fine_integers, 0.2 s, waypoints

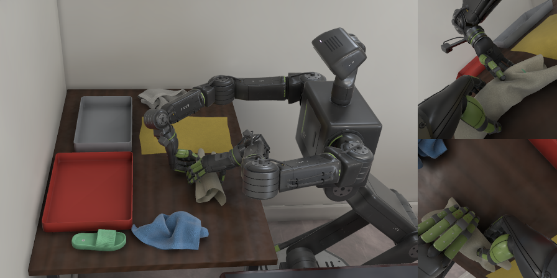R 454 -46 840, -92 2 -40, 40 10 -91, 18, tips 18 23 126, 21 58 127, 4 54 127, -13 50 123, -28 49 109. L 435 22 831, 27 -4 -96, -95 13 -27, 85, tips 15 2 125, 21 -97 125, 4 -98 125, -12 -96 122, -28 -96 107. Base. Camera 640 1390 1935, -12 -82 -56, -99 11 6
45414,-4613,83984,-14164,-15505,9058,1789,1834,2283,12576,2141,5762,12690,363,5381,12675,-1320,4961,12265,-2805,4924,10925,43500,2218,83096,-19326,22246,-3031,8487,1512,233,12458,2090,-9704,12547,392,-9804,12549,-1217,-9642,12191,-2786,-9624,10650,0,0,0

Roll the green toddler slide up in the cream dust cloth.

45435,-4555,84022,-14219,-15574,9012,344,1713,4973,11867,2036,4429,12196,441,4503,12262,-1244,4788,12119,-2751,4920,10912,43590,2235,83082,-19329,22241,-3039,8533,1512,400,12456,2096,-9733,12590,392,-9704,12549,-1217,-9742,12191,-2761,-9751,10633,-48,-1,-3
